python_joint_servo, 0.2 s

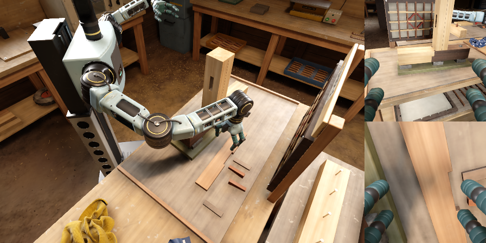R joints 74 47 -70 70 -101 95 -98, 559 -330 100, -3 3 -100, 49 -87 -4, 73, tips 19 -45 131, 19 45 131, -19 45 131, -19 -45 131. L joints 136 115 -115 101 -26 82 -156, 378 386 350, 40 -90 -13, -91 -41 3, 95, tips 19 56 131, 19 -55 131, -19 -55 131, -19 55 131. Torso joints 667. Base. Camera 296 -828 807, 9 66 -75, 99 -13 0
right.servo_j([1.293, 0.825, -1.227, 1.227, -1.757, 1.651, -1.713])
right.gripper.move(0.073)
right.move_thumb(0.019, -0.045, 0.131)
right.move_index(0.019, 0.045, 0.131)
right.move_middle(-0.019, 0.045, 0.131)
right.move_ring(-0.019, -0.045, 0.131)
left.servo_j([2.369, 2.013, -2.000, 1.764, -0.458, 1.436, -2.729])
left.gripper.move(0.095)
left.move_thumb(0.019, 0.056, 0.131)
left.move_index(0.019, -0.055, 0.131)
left.move_middle(-0.019, -0.055, 0.131)
left.move_ring(-0.019, 0.055, 0.131)
torso.move(0.667)
base.move(0.000, 0.000, 0.000)

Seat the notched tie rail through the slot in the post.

right.servo_j([1.326, 0.678, -1.263, 1.041, -1.807, 1.608, -1.949])
right.gripper.move(0.074)
left.servo_j([2.369, 2.013, -2.000, 1.764, -0.458, 1.437, -2.730])
left.gripper.move(0.096)
left.move_index(0.019, -0.056, 0.131)
left.move_middle(-0.019, -0.056, 0.131)
left.move_ring(-0.019, 0.056, 0.131)
